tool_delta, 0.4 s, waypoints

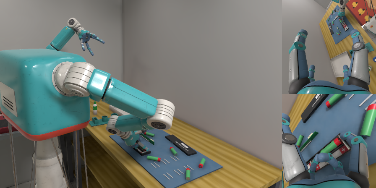R 17 581 1089, 61 69 38, -59 72 -36, 67, tips 0 -98 106, 45 0 123, 0 -17 79, -44 0 123. L -292 112 1490, 66 57 -48, -70 25 -67, 126, tips 0 73 123, 73 0 123, 0 -73 123, -73 0 123. Camera 619, 0 27 96, 100 -1 0

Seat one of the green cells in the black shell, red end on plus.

R500497497500500500499t500499499i499500500m500500500r501500500 L500500500
